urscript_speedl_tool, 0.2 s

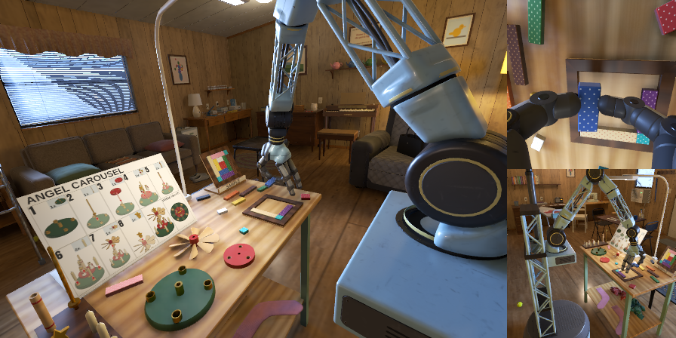R 60 386 898, -8 98 19, 79 17 -59, 17, tips 0 -23 158, 30 106 171, 0 17 160, -30 106 171. Base. Camera 493, -2 35 94, 100 7 0

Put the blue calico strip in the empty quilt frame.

speedl(in_tool([-0.129, 0.160, 0.080, -0.48, -0.23, -0.12]), a=5)
rq_move(251)
set_thumb([0.000, 0.000, 0.000])
set_index([0.000, 0.000, 0.000])
set_middle([0.000, 0.000, 0.000])
set_ring([0.000, 0.000, 0.000])
set_base([0.000, 0.000, 0.00])
